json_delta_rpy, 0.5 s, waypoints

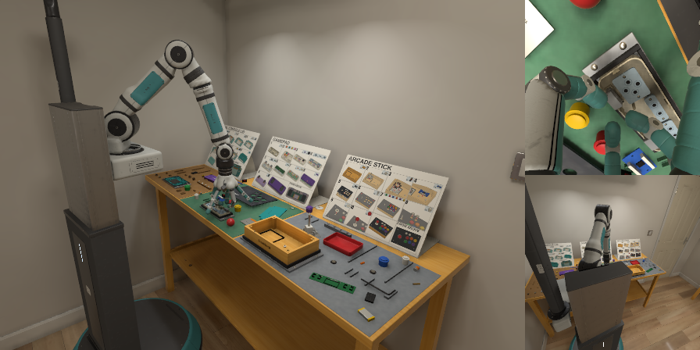R 373 -252 893, 0 -1 -100, 15 99 -1, 28, tips 0 -22 132, 113 -37 129, 13 18 132, -13 18 133, -109 -36 133. Base. Camera -453 -1251 1465, 69 65 -31, 69 -72 1

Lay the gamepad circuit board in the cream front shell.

{"arm": {"position": {"x": -0.2, "y": 0.5, "z": 15.4}, "rotation": {"roll": 0.1, "pitch": 0.1, "yaw": 0.0}, "thumb": {"thumb_x": 0.0, "thumb_y": -0.1, "thumb_z": 0.0}, "index": {"index_x": -0.7, "index_y": 0.6, "index_z": 0.4}, "middle": {"middle_x": 0.5, "middle_y": 0.9, "middle_z": -0.1}, "ring": {"ring_x": 0.0, "ring_y": 0.1, "ring_z": 0.0}, "little": {"little_x": -5.6, "little_y": -0.9, "little_z": -5.3}}, "base": {"forward": -0.1, "left": 0.2, "turn_left": 0.0}}
